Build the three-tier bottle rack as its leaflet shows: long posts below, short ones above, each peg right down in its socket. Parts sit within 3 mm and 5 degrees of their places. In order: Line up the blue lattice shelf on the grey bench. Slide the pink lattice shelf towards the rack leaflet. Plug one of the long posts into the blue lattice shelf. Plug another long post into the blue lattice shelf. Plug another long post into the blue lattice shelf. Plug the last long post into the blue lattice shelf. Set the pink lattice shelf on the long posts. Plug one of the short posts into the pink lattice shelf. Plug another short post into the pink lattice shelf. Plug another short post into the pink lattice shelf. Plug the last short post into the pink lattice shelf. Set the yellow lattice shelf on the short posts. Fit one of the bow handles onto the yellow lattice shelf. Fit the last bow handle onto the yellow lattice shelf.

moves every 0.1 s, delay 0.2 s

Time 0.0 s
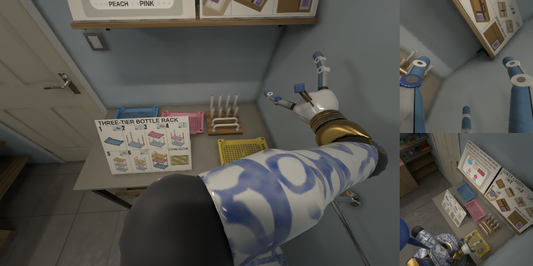C553 R572566345505511599593464499142t500418647i571541647m429541647e494539254

hold
R500497500
R500490500e500491500
R500484500e500482500
R500484500e501480500
R500489500e501487500
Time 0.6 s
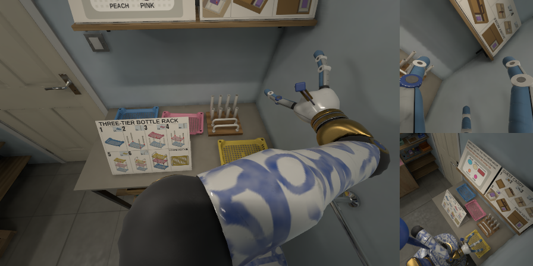C553 R572565345505511599593464499142t500418647i571541647m429541647e494541254

R500495500
hold
hold
hold
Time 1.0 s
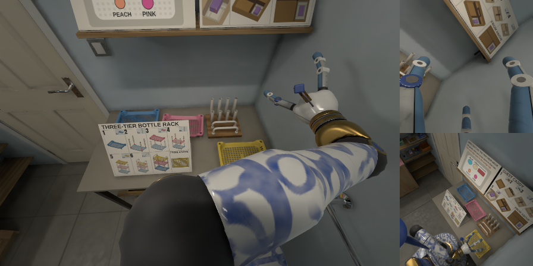C553 R572566345505511599593464499142t500418647i571541647m429541647e494539254

hold
R500502501499499500500
R498508503496498499500
R494517507492496497500
R490527510487493494500
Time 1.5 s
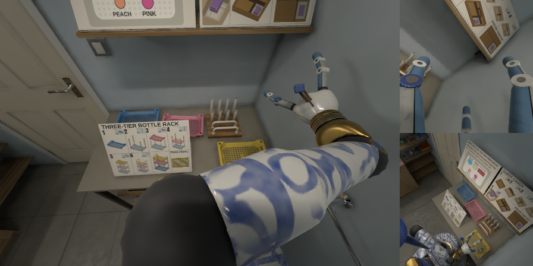C553 R572567345504512599593464501142t500418647i571541647m429541647e495539254

R488537510482489492500
R485546509477486490500
R483552506474482487500
R481555503473476482500e528489507
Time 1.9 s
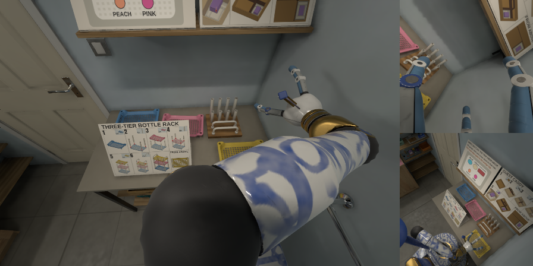C553 R567581349494534594588457521142t500418647i571541647m429541647e499537255

R482546506478469474500e533489505
R483529514487463468500e534491503
R482517522495458465500e534493504
R480512527500455465500e532494509
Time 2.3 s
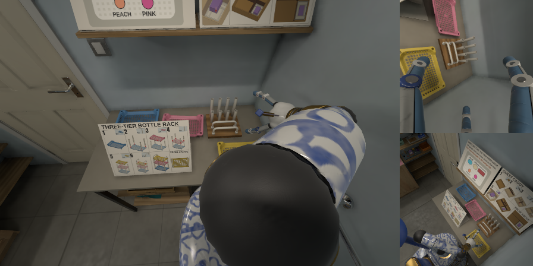C553 R558603352478568570552447567142t500418647i571541647m429541647e511533258

R477511532502452464500e530495515
R473511536505450463500e526497520
R468509539508449464500e520499524
R461507541510448465500e515500527
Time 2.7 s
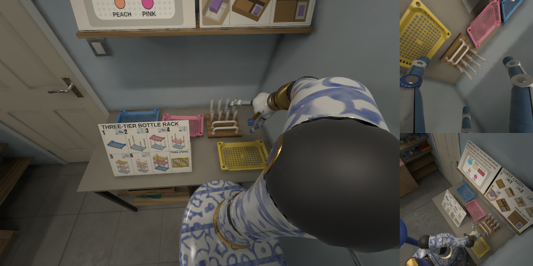C553 R548609365476581553465442573142t500418647i571541647m429541647e525530262

R454505543511448466500
R448504541513450468500
R442503537514451470500
R438501533515453473500e491504526
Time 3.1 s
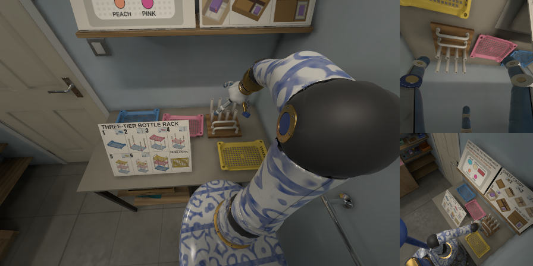C553 R529613383482586548404474510142t500418647i571541647m429541647e532530275

R436500528515457475500e486504523
R437499521515462478500e485504519
R441499515514466482500e485505515
R447499510512471485500e485505512
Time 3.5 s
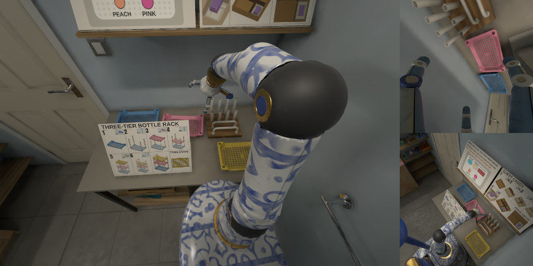C553 R501613397482583553420519443142t500418647i571541647m429541647e529532287

R456499506510477488500e488504508
R466499503508482492500e491503506
R479499501505489495500
R490499500503495498500
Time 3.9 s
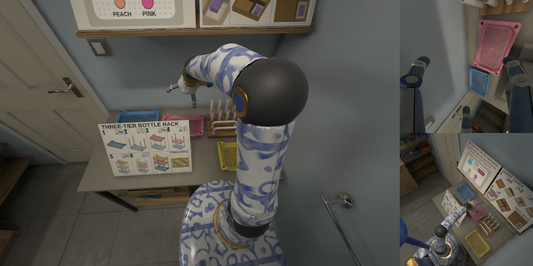C553 R479613401477578558457545422142t500418647i571541647m429541647e523534293

hold
hold
hold
R500500500
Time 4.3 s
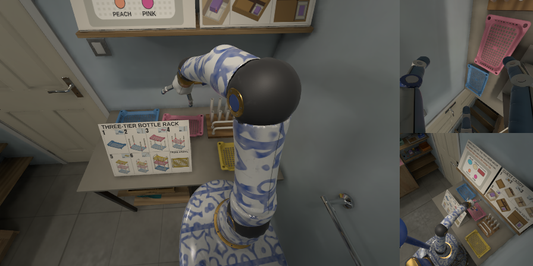C553 R474613401475577559464549421142t500418647i571541647m429541647e521534294

B500502500
B502507500
B504516500
B505525500
B507533499
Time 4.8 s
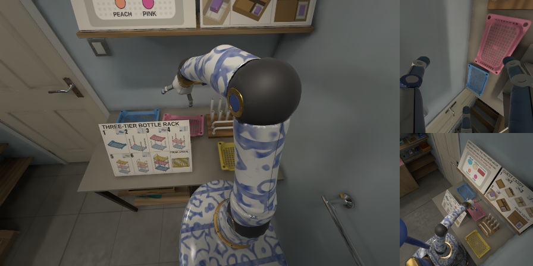C553 R474613401475576559464549421142t500418647i571541647m429541647e520534294

B509540499
B510546500
B511550500
B512554499
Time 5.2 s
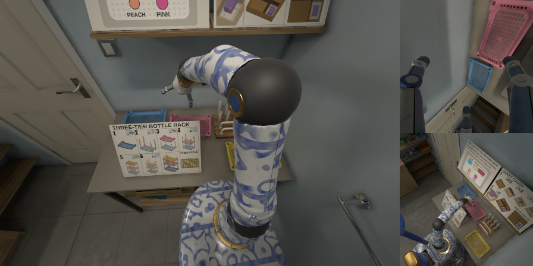C553 R474613401475576559464549421142t500418647i571541647m429541647e521534294

B512555499
B512555500
B512554500
B512551499
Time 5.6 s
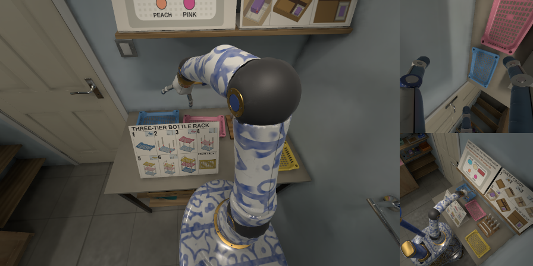C553 R474613401475577559464549421142t500418647i571541647m429541647e521534294

B510546499
B509540500
B507532500
B505525500
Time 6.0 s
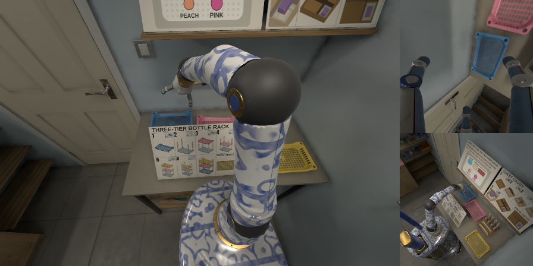C553 R475613401475577559464549421142t500418647i571541647m429541647e521534294

B503516500
B502508500
hold
hold
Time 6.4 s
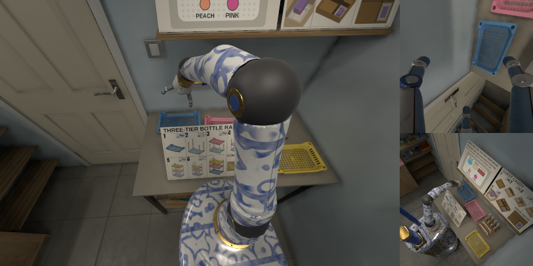C553 R475613401475577559464549421142t500418647i571541647m429541647e521534294

hold
hold
hold
R499509502500498499500
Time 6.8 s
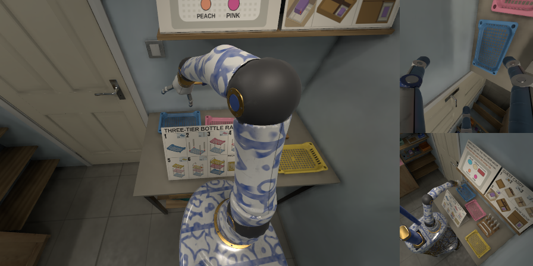C553 R474613401475576559464549421142t500418647i571541647m429541647e521534294

R498521505501496497500
R497533508501494495500
R496540509500493494500
R496545510498492493500
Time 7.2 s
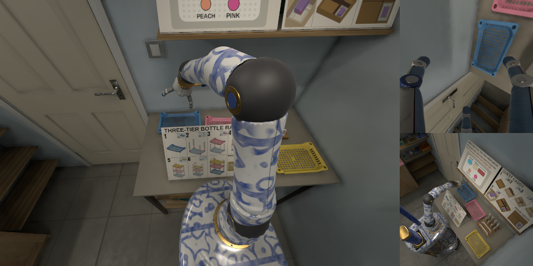C553 R474617402475577559467550420142t500418647i571541647m429541647e520535297

R496545510495492492500
R496542508491493492500
R496537507488494492500
R497533506487495492500
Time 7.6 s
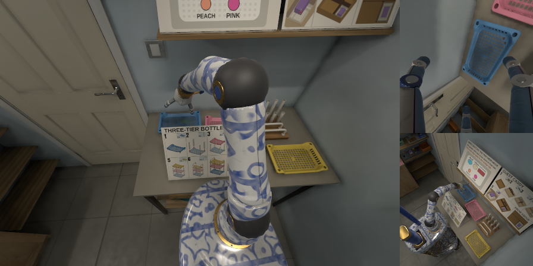C553 R472637406477582553482550415142t500418647i571541647m429541647e516542310

R498531506486495492500
R497531506486495492500
R497531507487495492500
R497532507487495493500e485538527
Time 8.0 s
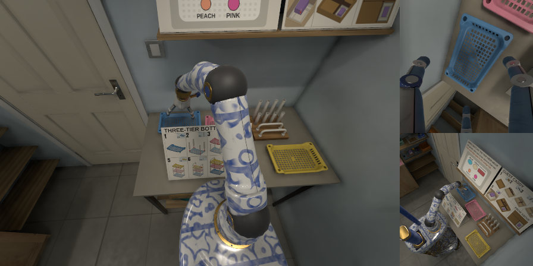C553 R471653409484593534495534406142t500418647i571541647m429541647e513553324

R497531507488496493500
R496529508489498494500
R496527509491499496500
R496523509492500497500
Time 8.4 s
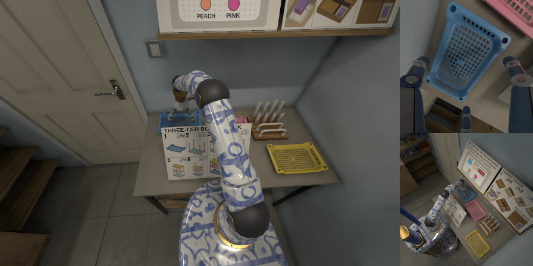C553 R470667411494599514505514401142t500418647i571541647m429541647e507570336

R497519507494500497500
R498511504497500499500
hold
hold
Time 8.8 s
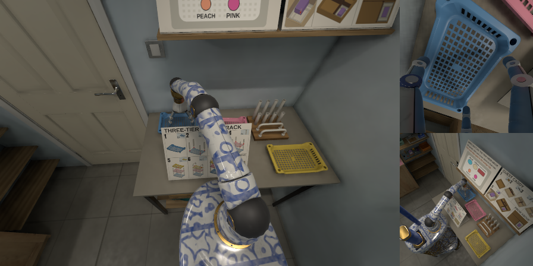C553 R469678414500600501506501400142t500418647i571541647m429541647e503589343

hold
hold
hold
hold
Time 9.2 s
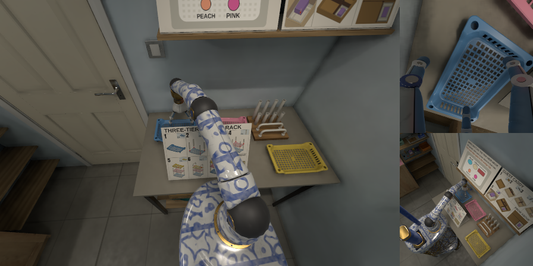C553 R468679414500600500506500400142t500418647i571541647m429541647e503591344

R496502492
R492505484500500499500
R488506476
R486507472
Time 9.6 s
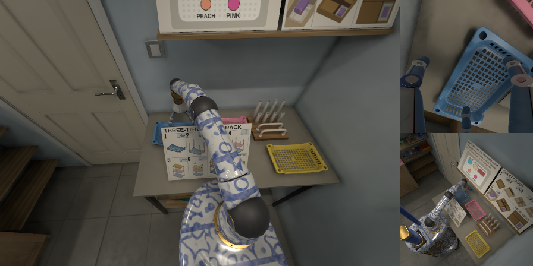C553 R468679413499600500506500400142t500418647i571541647m429541647e502590343

R488506475
R491504482500500500500
R495502490
hold
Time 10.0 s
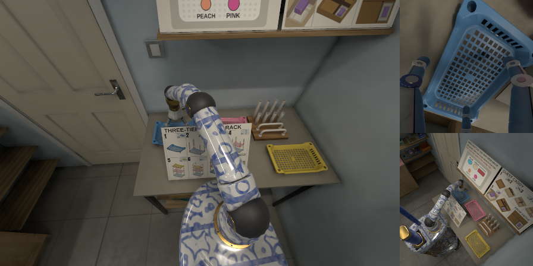C553 R462682403500600500506500400142t500418647i571541647m429541647e500582340

R500500500
hold
R500501499
R499504493
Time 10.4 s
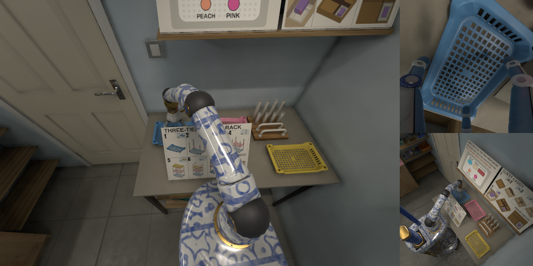C553 R461683400500600500506500400142t500418647i571541647m429541647e499581339

R497507487
R496511486
R497514488
R499515493
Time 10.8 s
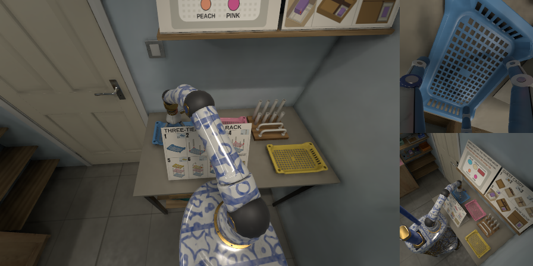C553 R460685397500600500506500400142t500418647i571541647m429541647e498580338

R500515497
R500510499
hold
hold
